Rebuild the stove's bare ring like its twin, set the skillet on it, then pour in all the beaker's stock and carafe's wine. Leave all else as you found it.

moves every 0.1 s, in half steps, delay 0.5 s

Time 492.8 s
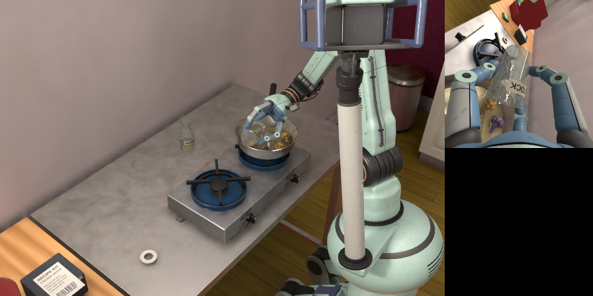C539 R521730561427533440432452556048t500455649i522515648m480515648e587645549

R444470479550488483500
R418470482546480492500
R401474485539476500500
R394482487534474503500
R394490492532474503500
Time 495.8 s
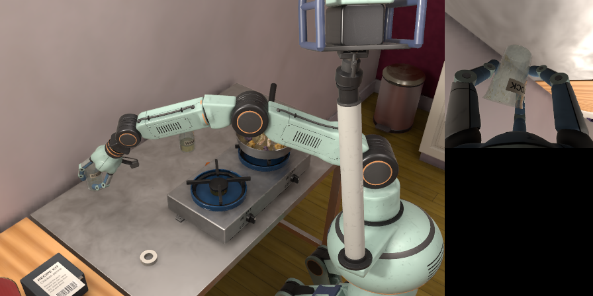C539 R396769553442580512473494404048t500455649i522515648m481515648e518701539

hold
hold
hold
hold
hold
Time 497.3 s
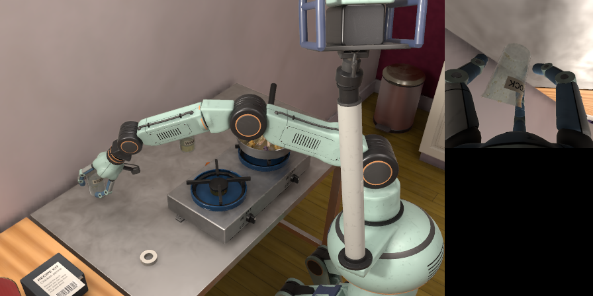C539 R396775554442580512472494404075t500433648i530519648m472519648e517704539

Rt500502500
hold
Rt500501500
hold
hold
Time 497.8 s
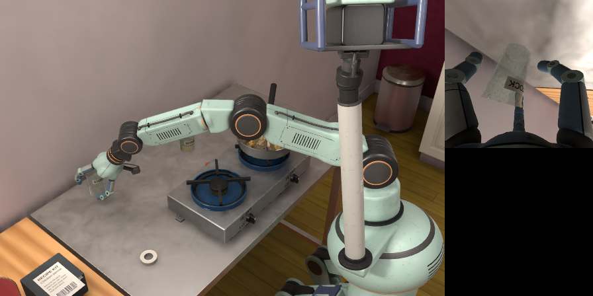C539 R396775554442580512472494404092t500427646i538522647m461523647e517704539

hold
hold
hold
hold
hold
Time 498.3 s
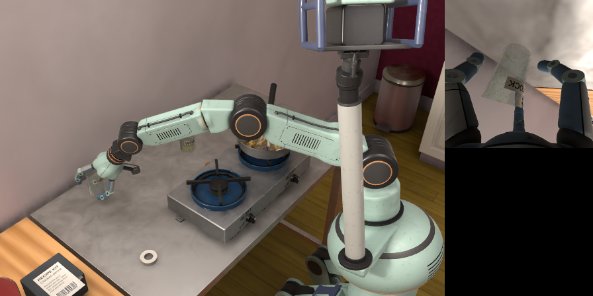C539 R396775554442580512472494404091t500429646i538522647m461523647e517704539

hold
hold
hold
hold
hold
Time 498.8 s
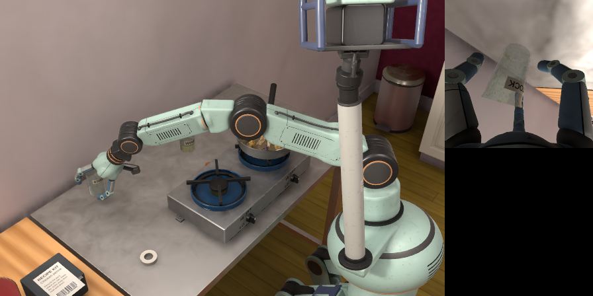C539 R396775554442580512472494404091t500429646i538522647m461523647e517704539

hold
hold
hold
hold
hold
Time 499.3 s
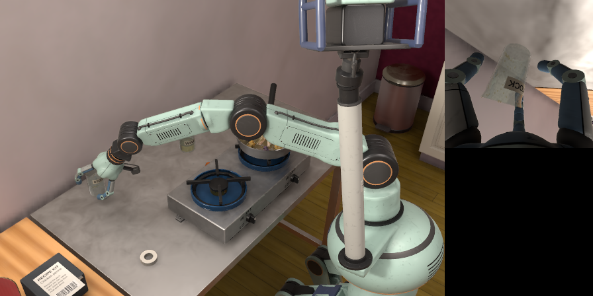C539 R396775554442580512472494404091t500429646i538522647m461523647e517704539

hold
hold
hold
hold
hold
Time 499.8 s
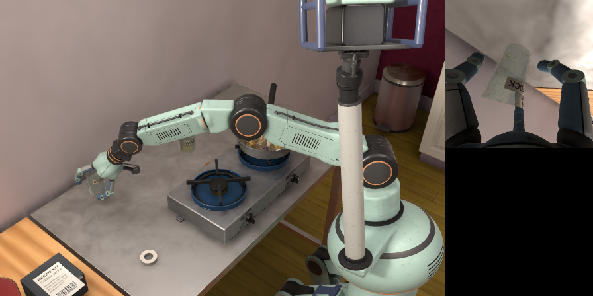C539 R396775554442580512472494404091t500429646i538522647m461523647e517704539

hold
hold
hold
hold
hold
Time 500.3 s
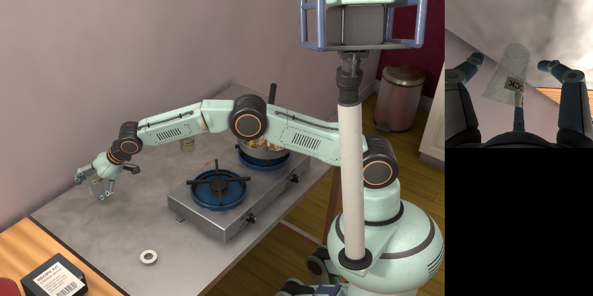C539 R396775554442580512472494404091t500429646i538522647m461523647e517704539

hold
hold
hold
hold
hold
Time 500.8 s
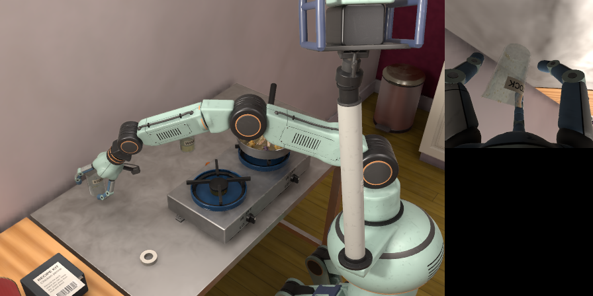C539 R396775554442580512472494404091t500429646i538522647m461523647e517704539

hold
hold
hold
R499488498
R500472496
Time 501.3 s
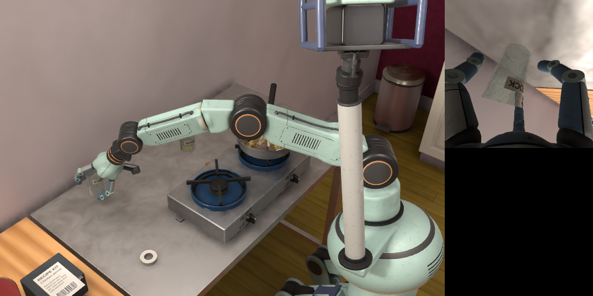C539 R396775554442580512472494404091t500429646i538522647m461523647e517704539

R503452494
R514440492
R536444486
R559448482501500502500
R571444487501504506500
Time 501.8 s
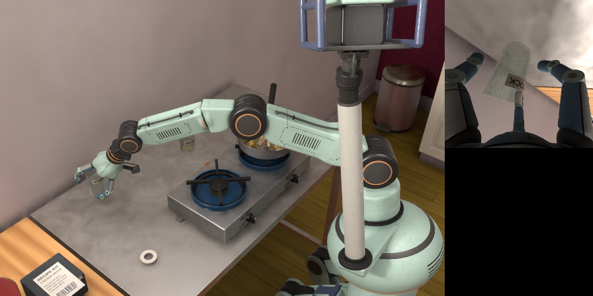C539 R396773553442580512472494404091t500429646i538522647m461523647e517704539

R572438500501508509500
R570438522502516512500
R570442541505522513500
R574458552505524509500
R580474560503526505500
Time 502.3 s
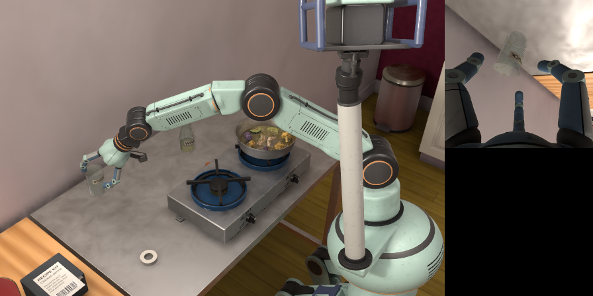C539 R406758550440579513472494404091t500429646i538522647m461523647e525687539

R583488565501524502500
R584496567502524499500
R583500565503524498500
R583500565503524498500
R584504567501524497500
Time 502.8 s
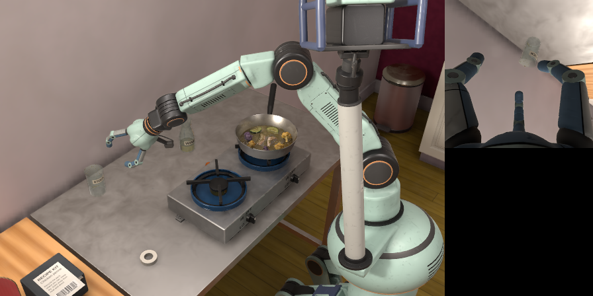C539 R426743560435571527456494410091t500429646i538522647m461523647e544665540

R583510565500526496500
R580520563501526495500
R576532560501526495500
R564544551500524493500
R552552542499522491500
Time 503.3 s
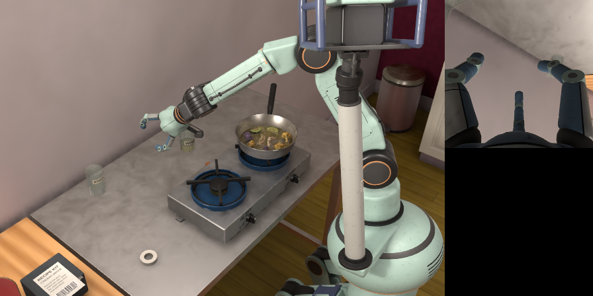C539 R449742578442570542438495422091t500429646i538522647m461523647e559655543

R534544527499516494500
R519528512500508496500
R508514507
hold
R500500500
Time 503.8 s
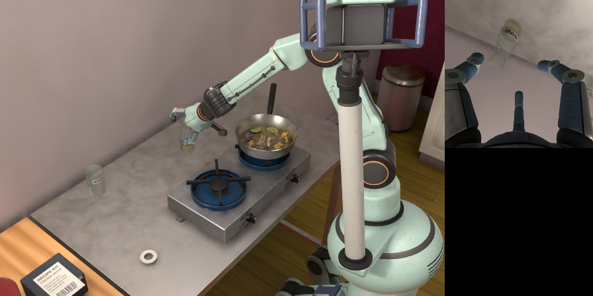C539 R470750594457573553421498438091t500429646i538522647m461523647e565652546

hold
hold
hold
hold
hold
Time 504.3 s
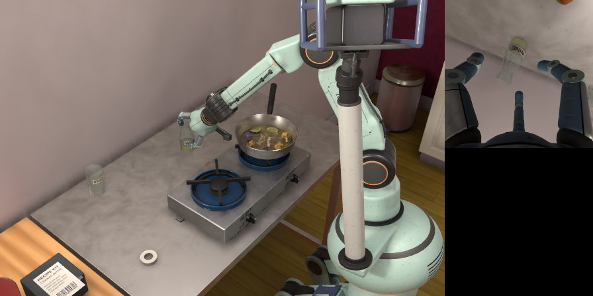C539 R474756597462574555418500443091t500429646i538522647m461523647e563653547

hold
hold
hold
hold
hold
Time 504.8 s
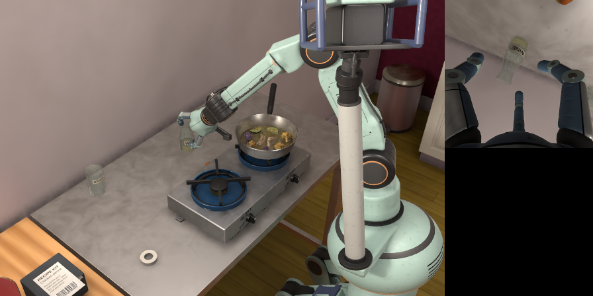C539 R474756597462574555418500443091t500429646i538522647m461523647e563653547

hold
hold
hold
hold
hold
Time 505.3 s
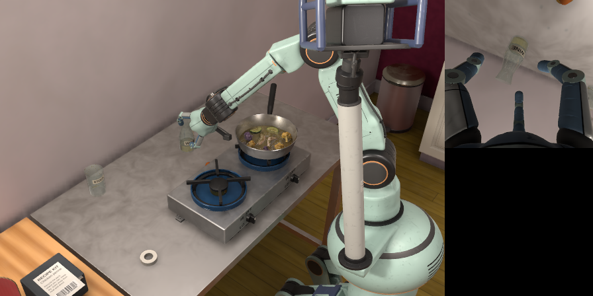C539 R474756597462574555418500443091t500429646i538522647m461523647e563653547

hold
hold
R495504507
R488510516500502500500
R478516526
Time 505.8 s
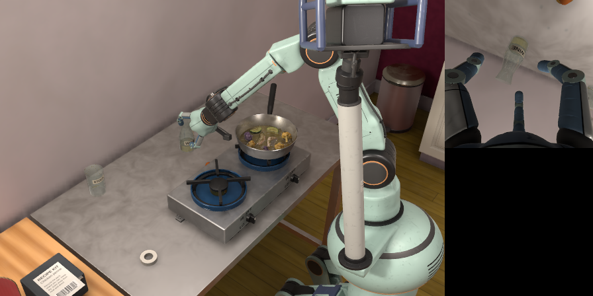C539 R474756597462574555418500443091t500429646i538522647m461523647e563653547

R473520537
R470526540498500501500
R472530539
R478534531500500500500
R486538520
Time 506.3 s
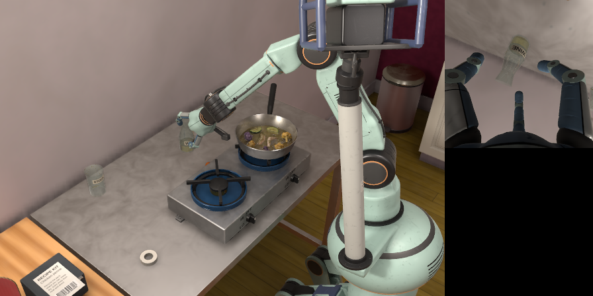C539 R472757600462574556417500443091t500429646i538522647m461523647e561654548

R494538510
R500536507
R500530504
R499522503
R501512502
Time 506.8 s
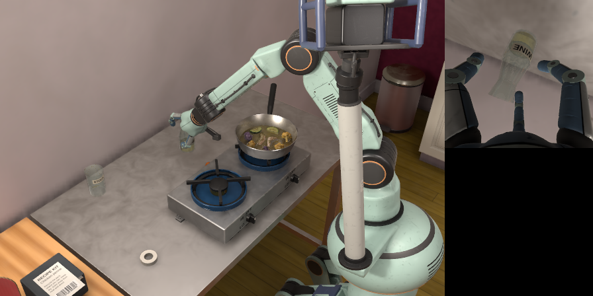C539 R465765609462574555417500444091t500429646i538522647m461523647e552662553

hold
hold
hold
hold
hold
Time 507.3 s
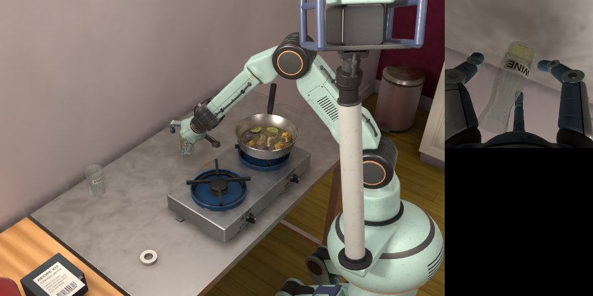C539 R465773611462574555417500444091t500429646i538522647m461523647e547666556

hold
hold
hold
hold
hold
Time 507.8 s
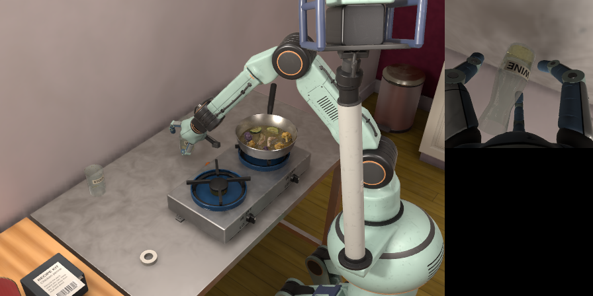C539 R465774611462574555417500444091t500429646i538522647m461523647e547666556

hold
hold
hold
hold
hold
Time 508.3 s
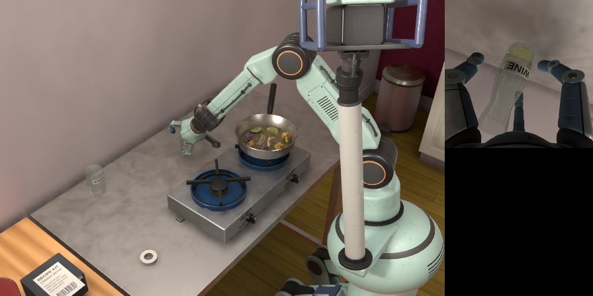C539 R465774611462574555417500444091t500429646i538522647m461523647e547666556

hold
hold
hold
hold
hold
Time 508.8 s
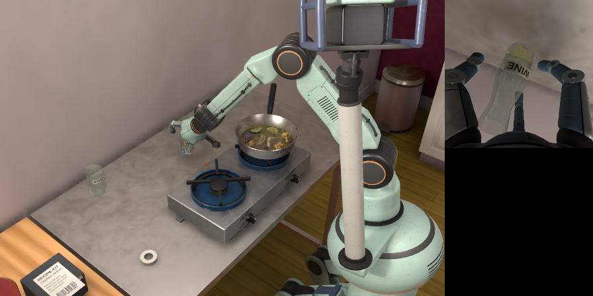C539 R465774611462574555417500444091t500429646i538522647m461523647e547666556

hold
hold
hold
hold
hold
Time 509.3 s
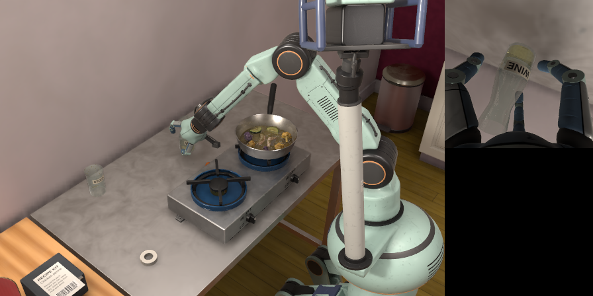C539 R465774611462574555417500444091t500429646i538522647m461523647e547666556

hold
hold
hold
hold
hold
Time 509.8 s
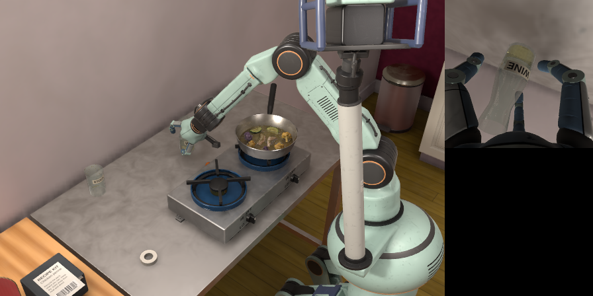C539 R465774611462574555417500444091t500429646i538522647m461523647e547666556

hold
hold
hold
hold
hold
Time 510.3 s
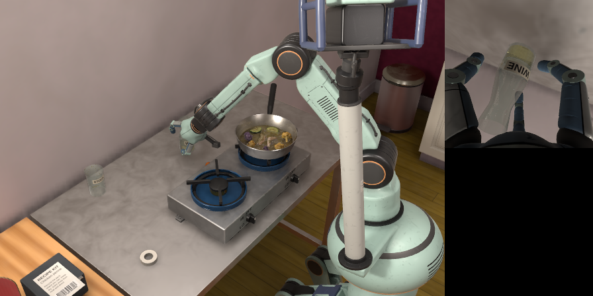C539 R465774611462574555417500444091t500429646i538522647m461523647e547666556

hold
hold
hold
hold
hold
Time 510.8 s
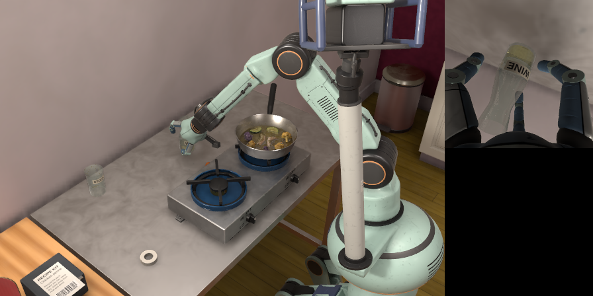C539 R465774611462574555417500444091t500429646i538522647m461523647e547666556

hold
hold
hold
Rt500523502i491495501m509495501
Rt500525502i492495501m508495501
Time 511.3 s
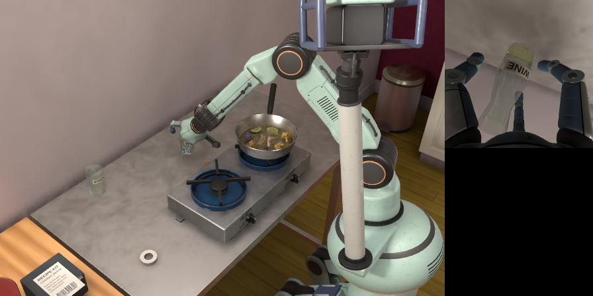C539 R465774611462574555417500444091t500429646i538522647m461523647e547666556

Rt500525500i492495501m508495501
Rt500520498i491495500m509495500
Ri490495499m509495500
Rt500519496i490494499m509494499
Rt500522494i491491498m509494499
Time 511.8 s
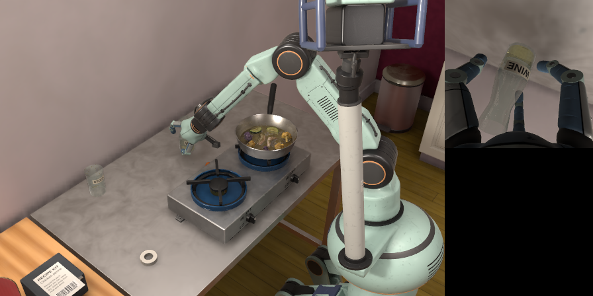C539 R465774611462574555417500444078t500440648i535520647m465521647e547666556

Rt500523493m510493498
Rt500524492
Rt500524492
Ri492487498
hold
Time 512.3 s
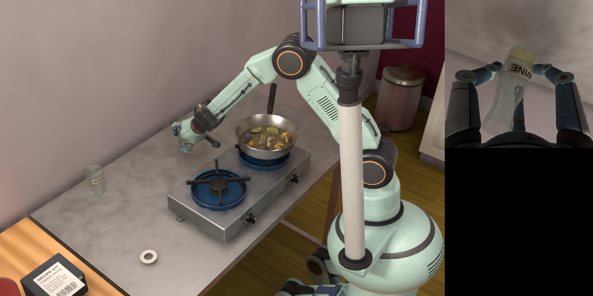C539 R465773611462574555417500444054t500461647i528520649m473517648e547666556

hold
hold
hold
R500492500
R500480500
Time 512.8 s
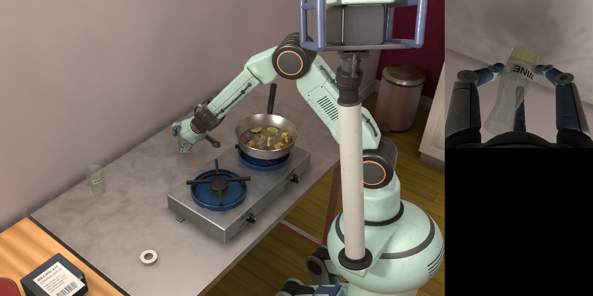C539 R465773611462574555417500444054t500464647i528523649m473518649e547666556

R501462497498502501500
R506446494496502500500
R519432485491504501500
R531426473487506501500
R539424464480508502500
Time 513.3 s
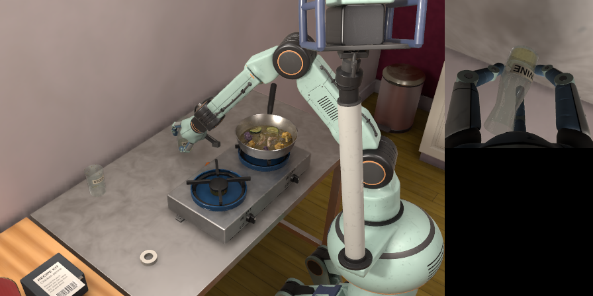C539 R465772611462574555417500444054t500464647i528523650m473518649e548666556

R544428461479508503500
R545430462479508503500
R547430461476508502500
R548428459476510502500
R548430459478510501500
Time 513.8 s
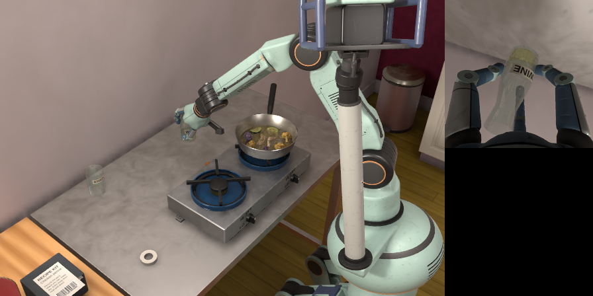C539 R470756606464579550415494447054t500464647i528523650m473519649e558658552

R547434457476508502500
R550436455475508501500
R554440453475510501500
R556446449474510503500
R560456445473510502500
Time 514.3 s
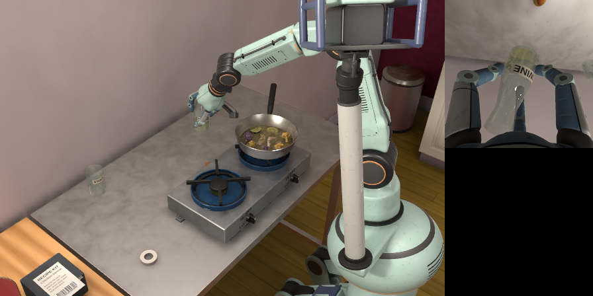C539 R483737595464586535412481457054t500464647i528523650m473518649e577647545

R563470441475510501500
R561490437475510501500
R559512434473510502500
R553532432473510502500
R546544435476510502500
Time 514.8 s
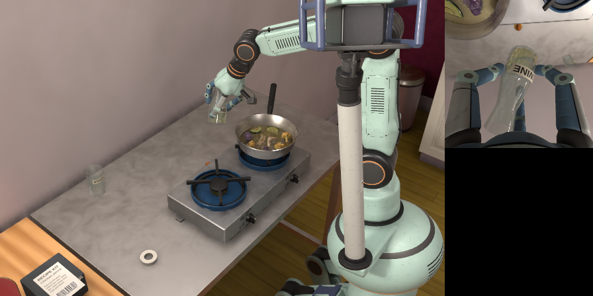C539 R497721581463591518410470470054t500464647i528523650m473518649e596642538

R540552438476508502500
R536556442475508501500
R529550451479508500500
R521542460484506500500
R515530473488504500500
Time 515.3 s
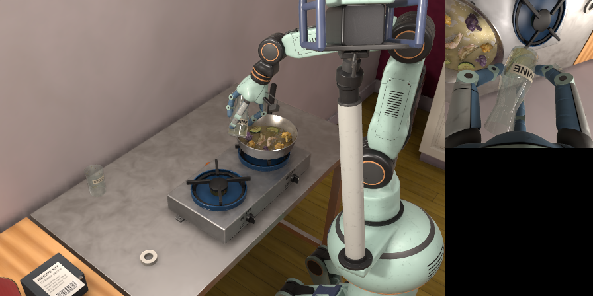C539 R512723562462592499408462486054t500464647i528523650m473518649e612641530

R508516486494502501500
R505506493
R502500499497500499500
R500500500
hold
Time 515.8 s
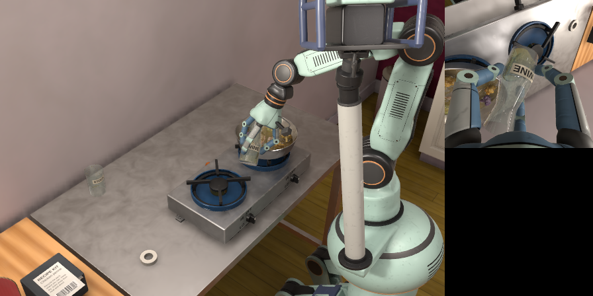C539 R520736548460590485409459500054t500464647i528523650m473518649e618642528

hold
hold
hold
hold
hold
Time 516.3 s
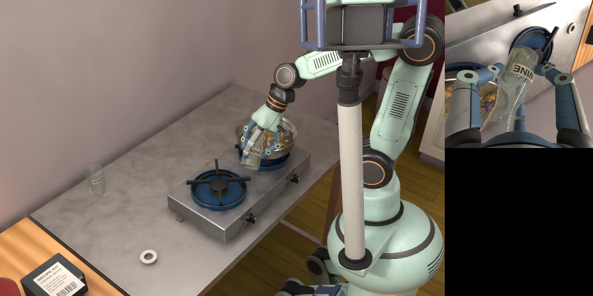C539 R521738546459590483409459502054t500464647i528523650m473518649e617642528

hold
hold
R500502500497500502500
R502504499492500502500
R503506501486500503500
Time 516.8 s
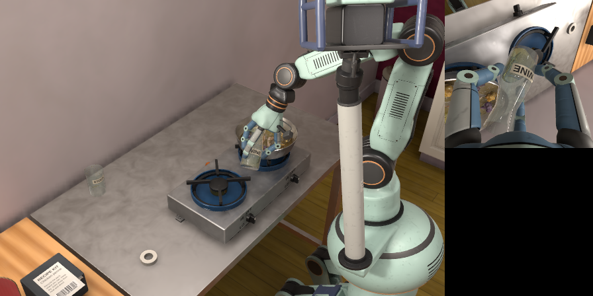C539 R521738546459590483409459502054t500464647i528523650m473518649e617642528

R504508500479502507500
R504506500474502510500
R505502501474502510500
R506500503475502509500
R505500501477500508500
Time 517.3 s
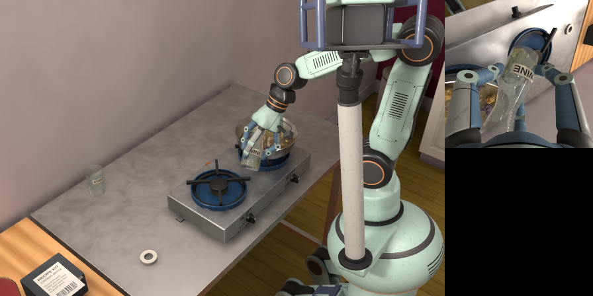C539 R521739546458588479409458503054t500464647i528523650m473518649e617642528

R504498502481500506500
R502498503482500505500
R502498503487500505500
R502496503489502504500
R503496501490500503500
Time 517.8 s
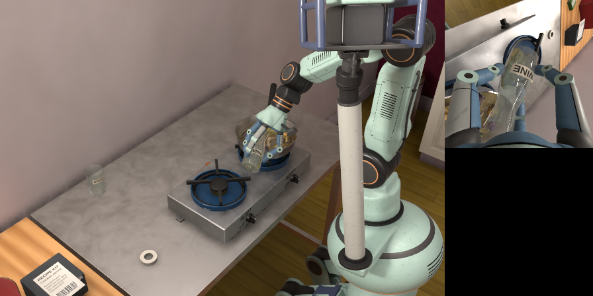C539 R522739546450577460414452515054t500464647i528523650m473518649e609641526

R501498502492500502500
R499498503494500501500
R501496502495500503500
R501496502495500503500
R501498502494500501500
